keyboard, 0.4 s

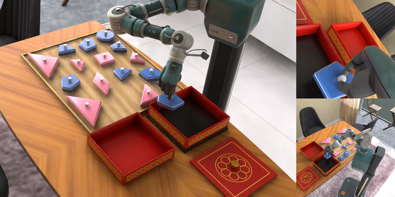R 187 1041 1253, -1 100 0, -36 0 -93, 3, tips 15 33 124, 16 59 125, 6 45 63, -10 42 56, -22 42 51. Base. Camera 1909, 6 65 76, 100 -9 0

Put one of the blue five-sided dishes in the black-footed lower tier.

> d94 r1 s18 x3
